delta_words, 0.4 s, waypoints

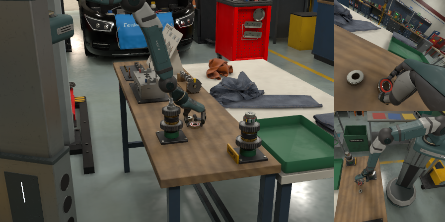R 111 682 1608, 0 98 21, 100 0 -3, 25, tips 15 18 124, 15 73 125, 6 43 72. Base. Camera 698, -1 36 93, 100 2 0

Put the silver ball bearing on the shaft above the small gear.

R left 5 up 40 near 8 cw 1 close 15t501522496i502478495m500500495 B500500500
